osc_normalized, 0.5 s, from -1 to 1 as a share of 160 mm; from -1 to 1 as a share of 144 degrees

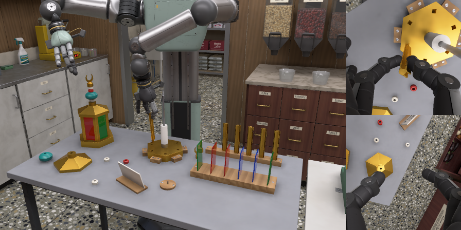R 521 -359 1243, 26 35 -90, 91 22 35, 53, tips 0 -36 145, 23 103 129, 0 35 147, -23 103 129. L 378 -94 1011, -22 11 -97, 75 66 -9, 3, tips 0 12 144, 23 -78 145, 0 -8 146, -23 -78 145. Base. Camera 1613 141 1489, -93 -10 -36, -10 99 -2

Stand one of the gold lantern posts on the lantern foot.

[0.000, 0.000, 0.000, 0.000, 0.000, 0.000, 0.16, 0.000, 0.000, 0.000, 0.000, 0.000, 0.000, 0.000, 0.000, 0.000, 0.000, 0.000, 0.000, -0.008, 0.013, -0.011, -0.020, -0.017, 0.012, 1.00, 0.000, 0.000, 0.000, 0.000, 0.000, 0.000, 0.000, 0.000, 0.000, 0.000, 0.000, 0.000, 0.000, 0.000, 0.000]
